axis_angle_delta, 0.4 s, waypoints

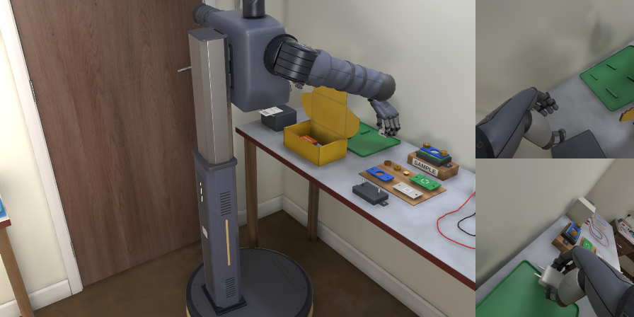R 585 -63 76, 6 7 -100, 28 -96 -5, 36, tips 15 23 124, 21 71 125, 4 77 125, -12 71 121, -28 72 109. L 404 327 162, 2 -14 -99, -99 -14 0, 40, tips 15 -19 124, 21 -75 125, 4 -75 125, -12 -75 122, -27 -77 109. Base. Camera -637 -1385 911, 35 80 -48, 91 -42 -4

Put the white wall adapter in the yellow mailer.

right position: -9.4 -8.5 6.0; rotation: 0.18 0.38 0.91 20.4; gripper: 2.2; thumb: 0.0 1.0 -0.2; index: 0.0 -0.8 -0.2; middle: 0.0 0.0 0.0; ring: 0.0 -0.2 0.0; little: 0.0 0.0 0.0
left position: 0.0 -0.1 0.1; rotation: 0.98 -0.16 0.12 0.1; gripper: 4.1; thumb: 0.0 0.0 0.0; index: 0.0 0.0 0.0; middle: 0.0 0.0 0.0; ring: 0.0 0.0 0.0; little: 0.0 0.0 0.0
base: 0.0 0.0 0.0
